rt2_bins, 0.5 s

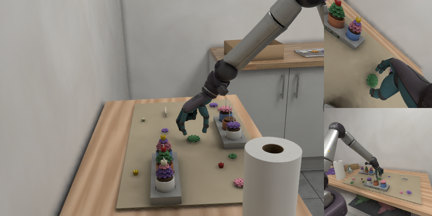R 609 9 51, -1 0 -100, 100 8 -1, 54, tips 15 12 125, 24 81 126, 6 82 126, -10 40 66, -22 39 59. Base. Camera 623 1150 575, 8 -93 -36, -100 -6 -5

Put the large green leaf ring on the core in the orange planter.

0 129 128 126 128 129 126 110 128 128 128 128 128 128 128 128 128 128 128 128 128 128 128 128 128 128
